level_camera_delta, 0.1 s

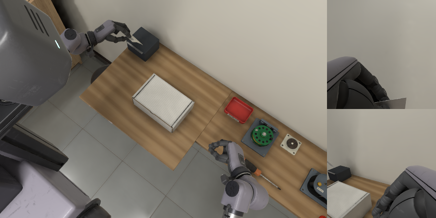R 187 919 206, -58 74 35, 38 -14 91, 0, tips 15 41 124, 21 51 125, 5 49 125, -12 41 61, -27 39 55. L -144 941 699, 80 59 10, -45 71 -54, 0, tips 15 -42 123, 21 -53 125, 5 -55 124, -12 -42 56, -28 -39 51. Base. Camera 1132, 1 93 36, 100 -1 0

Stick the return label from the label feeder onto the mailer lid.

R500491500t501504499i500498499m500499500r500500500l500500500 L500491500t501493498i500506497m500503498r500500500l500500501 B500500500
